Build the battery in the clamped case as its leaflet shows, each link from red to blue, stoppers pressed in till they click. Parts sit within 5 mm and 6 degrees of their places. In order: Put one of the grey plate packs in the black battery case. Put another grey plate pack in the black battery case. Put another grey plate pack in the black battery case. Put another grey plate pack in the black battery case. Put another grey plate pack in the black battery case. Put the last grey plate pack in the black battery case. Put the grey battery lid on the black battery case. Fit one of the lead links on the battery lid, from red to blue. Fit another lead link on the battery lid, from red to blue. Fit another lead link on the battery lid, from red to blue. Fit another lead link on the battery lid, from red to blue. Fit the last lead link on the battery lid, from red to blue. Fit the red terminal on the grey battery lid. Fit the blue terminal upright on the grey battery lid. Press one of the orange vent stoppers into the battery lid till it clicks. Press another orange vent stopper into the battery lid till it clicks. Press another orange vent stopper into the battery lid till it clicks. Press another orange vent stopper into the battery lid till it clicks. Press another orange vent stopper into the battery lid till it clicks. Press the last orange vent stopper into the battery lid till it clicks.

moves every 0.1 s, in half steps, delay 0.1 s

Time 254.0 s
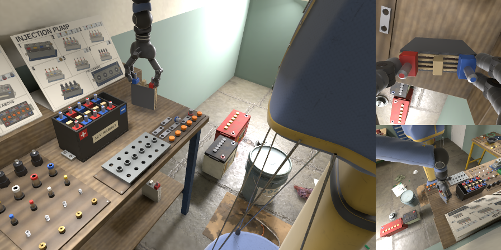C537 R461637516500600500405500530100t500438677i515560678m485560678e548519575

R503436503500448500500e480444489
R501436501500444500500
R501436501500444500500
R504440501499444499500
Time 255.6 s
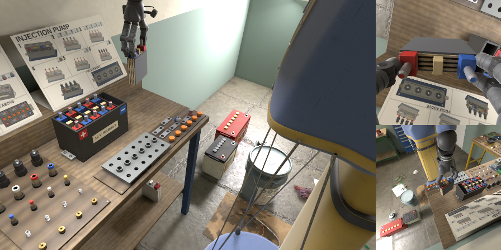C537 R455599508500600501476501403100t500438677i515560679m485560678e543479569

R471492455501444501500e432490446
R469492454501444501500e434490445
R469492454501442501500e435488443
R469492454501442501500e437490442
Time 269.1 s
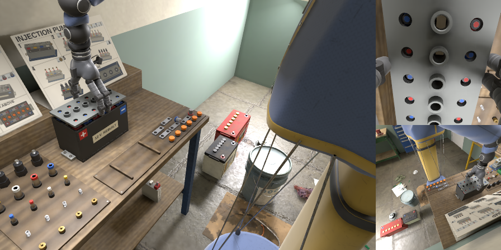C537 R419637458500600500585500447129t500424677i515575679m485575679e495499521

hold
hold
R504504501
R504512501
R504518501
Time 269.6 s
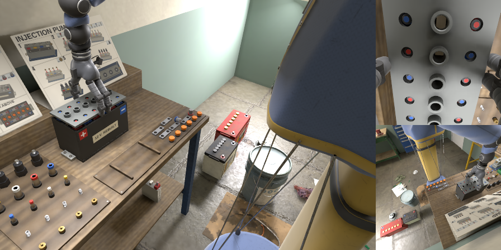C537 R419637458500600500585500447129t500424677i515575679m485575679e495499521

R503518500
R503514500
R504506501
hold
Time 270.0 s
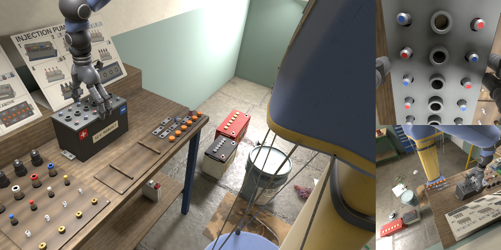C537 R419641458500600500585500447129t500424677i515575679m485575679e495502521

R503500503
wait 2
R504502501t500514502i500488502m500487502
Rt500506502i500495502m500495502
Rt500499503i500504502m500503502
Rt500488500i500508501m500508501
Rt500489500i500513499m500513499
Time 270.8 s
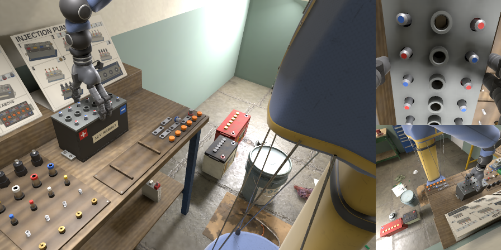C537 R419641458500600500585500447132t500422678i515576680m485576679e495502521

Rt500493499i500511498m500512498
Rt500496499
Rt500496498
hold
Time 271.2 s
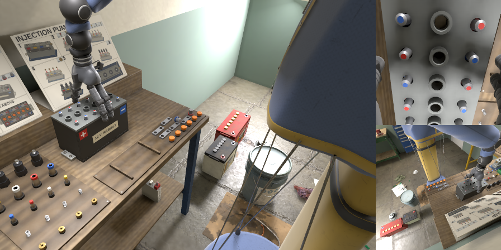C537 R419641458500600500585500447153t500412678i515589678m485590678e495502521

R501500501t500498499
hold
hold
hold
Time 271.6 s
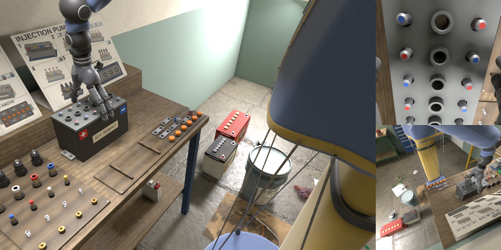C537 R419641458500600500585500447153t500408676i515590678m485591678e495502521

hold
R504500501
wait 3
R504482501
R509464503500498500500t500505500i500496500m500496500
R526450511500492500500t500513500i500489500m500488500
R548452519500486500500t500512500i500489500m500488500e510466513
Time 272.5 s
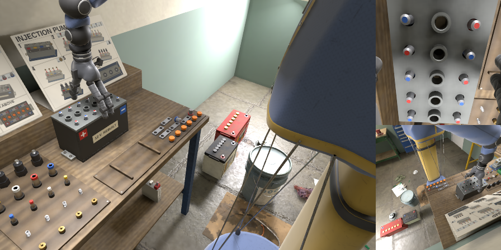C537 R420637459500600500585500448153t500411677i515587679m485588678e495500522

R571460530500480500500t500510500i500490500m500489500e522460529
R588474535499474499500t500507500i500490500m500489500
R596486539499470499500t500506500i500490500m500489500
R597492540499470499500t500506500i500490500m500489500
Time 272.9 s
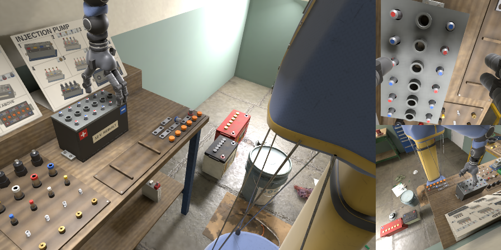C537 R435629464499600500593501462125t500425677i515572679m485572678e503490532

R598496539500472497500t500506500i500490500m500489500
R600498537500472497500t500507500i500490500m500489500
R597502538499470499500t500508500i500490500m500489500e533486535
R597506540499470499500t500508500i500489500m500489500e536490537
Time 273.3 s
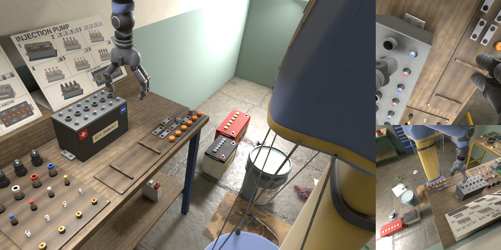C537 R455628472500600500598500482104t500433677i515560679m485558678e513486544

R596512539501472499500t500508500i500489500m500489500
R591520535501472499500t500508500i500489500m500488500e535528542
R586528532499470499500t500509500i500488500m500488500e538552544
R584540534499470499500t500509500i500488500m500488500e536552543
